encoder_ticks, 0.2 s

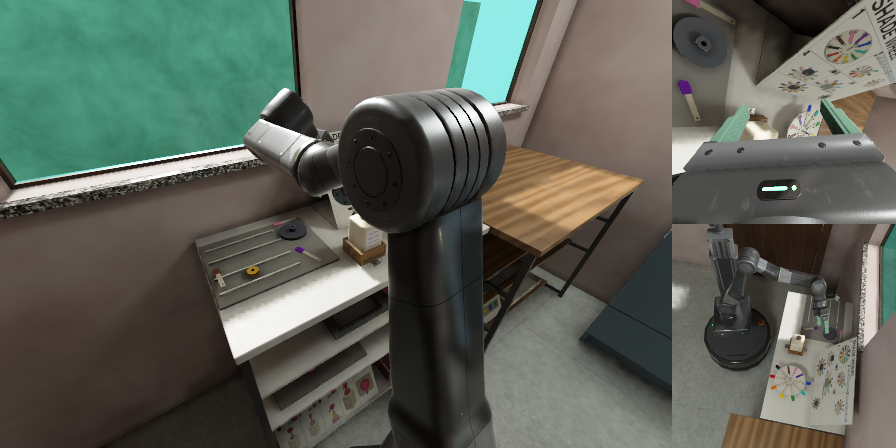R joints -76 28 65 -36 70 -16, 371 526 209, 61 16 -78, 77 12 62, 102. Torso joints 195. Base. Head 42 34. Camera -104 61 496, 62 56 -55, 67 -74 0
1183,2368,2793,1639,2841,1862,102,195,0,0,2048,2527,2430

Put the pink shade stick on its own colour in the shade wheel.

1178,2394,2817,1701,2655,2026,102,195,0,0,2048,2527,2430
